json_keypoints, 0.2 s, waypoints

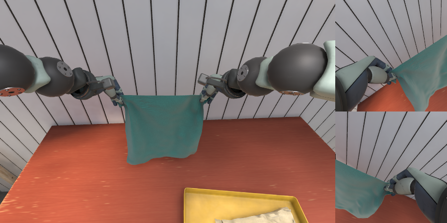R 516 -131 1245, 18 35 -92, 97 -21 11, 0, tips 14 38 105, 19 44 106, 4 34 103, -10 39 102. L 516 111 1245, 10 -37 -92, -99 2 -11, 0, tips 12 -40 104, 19 -42 106, 3 -40 106, -11 -38 102. Base. Head -3 42. Camera 137 -4 1541, 74 -4 -67, -5 -100 0
{"right": {"points": [493.9, -172.7, 1354.9, 506.0, -128.8, 1243.4, 525.4, -133.1, 1245.6], "thumb": [14.5, 37.6, 105.0], "index": [18.5, 43.5, 106.0], "middle": [3.8, 34.5, 103.2], "ring": [-10.4, 38.6, 102.5]}, "left": {"points": [505.0, 155.5, 1356.0, 506.5, 111.1, 1244.0, 526.4, 110.6, 1246.3], "thumb": [11.8, -39.8, 103.9], "index": [18.7, -42.2, 105.6], "middle": [3.2, -40.3, 105.9], "ring": [-10.7, -38.3, 102.4]}, "base": [0.0, 0.0, 0.000], "head": [-0.054, 0.733]}

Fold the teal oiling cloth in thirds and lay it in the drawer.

{"right": {"points": [494.7, -172.8, 1354.7, 506.5, -128.7, 1243.2, 526.4, -133.1, 1245.5], "thumb": [19.2, 78.3, 77.3], "index": [14.0, 15.6, 89.6], "middle": [5.5, 25.8, 97.2], "ring": [-10.4, 39.3, 102.4]}, "left": {"points": [505.8, 155.7, 1355.5, 507.3, 111.2, 1243.6, 527.2, 110.7, 1245.9], "thumb": [19.0, -76.6, 77.7], "index": [14.8, -17.3, 91.2], "middle": [4.5, -26.5, 97.5], "ring": [-10.7, -38.2, 102.4]}, "base": [-2.0, 0.0, 0.000], "head": [-0.055, 0.733]}
